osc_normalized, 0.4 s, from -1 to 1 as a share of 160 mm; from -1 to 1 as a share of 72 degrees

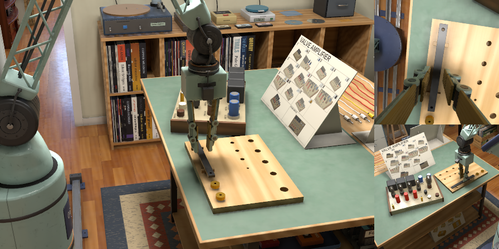R 564 4 82, 0 0 -100, 100 -1 0, 32. Camera 233 -1270 809, 19 87 -45, 98 -22 0

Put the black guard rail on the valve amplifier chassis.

[0.003, 0.001, -0.147, 0.000, 0.000, 0.000, 0.64]
